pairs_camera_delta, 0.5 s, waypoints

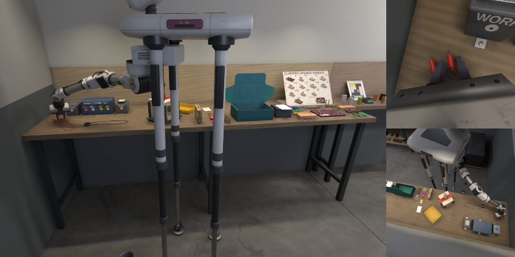R -937 -77 1632, -30 61 73, 83 -21 52, 29. Base. Camera 1366, 0 -92 -38

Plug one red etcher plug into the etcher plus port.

position x=+0 y=+0 z=+0 grip=-29 | base forward=+0 left=+0 turn_left=+0.0
